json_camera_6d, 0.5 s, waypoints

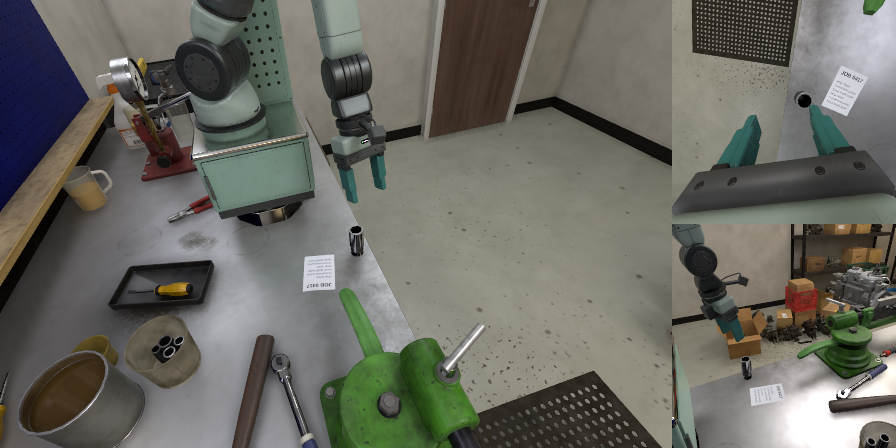R 63 -72 681, 20 85 49, -82 42 -39, 64. Camera 570, -8 -73 -67
{"arm": {"position": [0.063, -0.072, 0.681], "rotation": [0.533, 0.322, -0.782, -0.821, 0.419, -0.387], "gripper": 0.064}}

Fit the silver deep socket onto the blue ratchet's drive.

{"arm": {"position": [0.042, -0.047, 0.703], "rotation": [0.283, 0.371, -0.884, -0.943, 0.276, -0.186], "gripper": 0.064}}
